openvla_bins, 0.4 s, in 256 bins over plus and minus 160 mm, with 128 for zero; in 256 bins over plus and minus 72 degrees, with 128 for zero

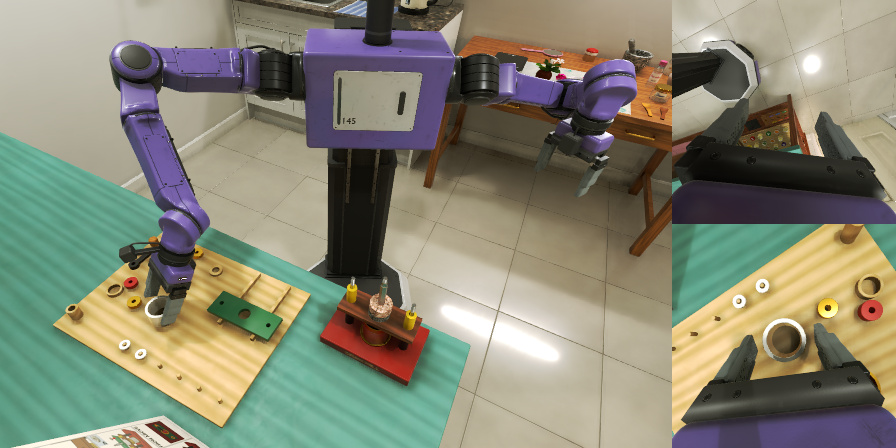R -380 174 825, -40 85 36, -66 -53 53, 80. L 500 -104 849, -2 72 69, 50 61 -62, 94. Base. Camera 1553, 2 -72 -69

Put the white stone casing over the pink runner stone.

128 129 129 128 129 127 109 128 128 128 128 128 128 255 128 128 128
